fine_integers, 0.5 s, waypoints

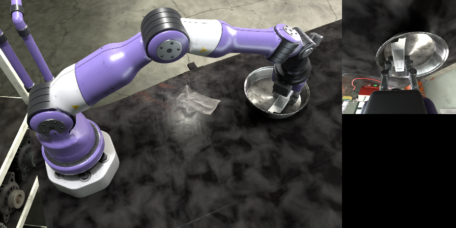R 479 -44 957, 22 13 -97, -50 87 0, 24. Camera 81 -385 1545, 19 56 -81, 92 -39 -6
47886,-4381,95709,-7463,27912,997,2386

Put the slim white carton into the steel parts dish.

47883,-4399,95592,-7482,27914,1003,3697
